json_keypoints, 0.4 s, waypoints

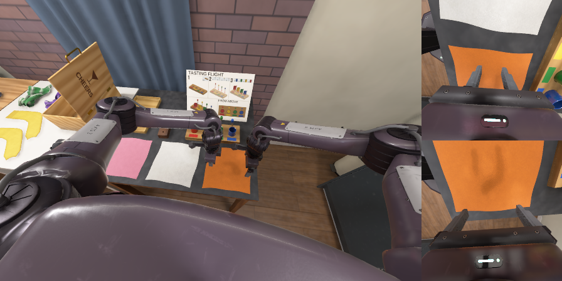R 458 -89 82, 0 0 -100, 99 13 0, 110. L 436 94 81, 0 0 -100, 99 12 0, 44. Base. Camera 125 18 751, 53 14 -84, 25 -97 0
{"right": {"points": [457.4, -89.0, 201.6, 393.1, -97.1, 81.5, 522.1, -80.6, 81.7]}, "left": {"points": [435.7, 93.9, 200.7, 467.4, 98.0, 80.7, 403.6, 90.0, 80.8]}, "base": [0.0, 0.0, 0.000]}

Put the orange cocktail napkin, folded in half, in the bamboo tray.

{"right": {"points": [459.2, -92.6, 162.1, 422.6, -96.6, 42.1, 495.6, -87.7, 42.1]}, "left": {"points": [435.8, 90.6, 161.5, 467.3, 94.6, 41.4, 403.5, 86.8, 41.6]}, "base": [0.4, 0.4, 0.000]}
